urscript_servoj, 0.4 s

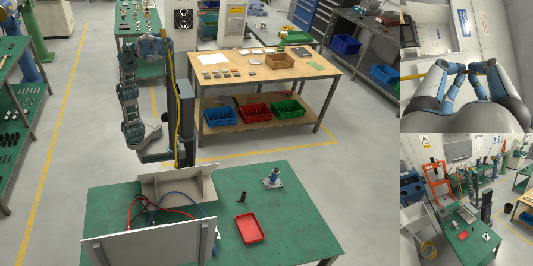R joints -50 -60 -5 37 -11 33 56, -11 456 890, -45 79 41, 76 10 64, 13, tips 0 -15 156, 17 0 157, 0 17 157, -16 0 157. Torso joints 567. Base. Camera 84 1363 1271, -19 -73 -66, -97 22 4
servoj([-0.8703, -1.0421, -0.0831, 0.6456, -0.1946, 0.5701, 0.9695])
rq_move(234)
set_thumb([0.000, -0.015, 0.156])
set_index([0.017, 0.000, 0.157])
set_middle([0.000, 0.017, 0.157])
set_ring([-0.016, 0.000, 0.157])
set_torso([0.567])
set_base([0.000, 0.000, 0.0000])

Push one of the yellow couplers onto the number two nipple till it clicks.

rq_move(255)
set_thumb([0.000, -0.003, 0.150])
set_index([-0.003, 0.000, 0.145])
set_middle([0.000, -0.004, 0.145])
set_ring([0.004, 0.000, 0.145])
set_base([0.000, 0.000, 0.0001])
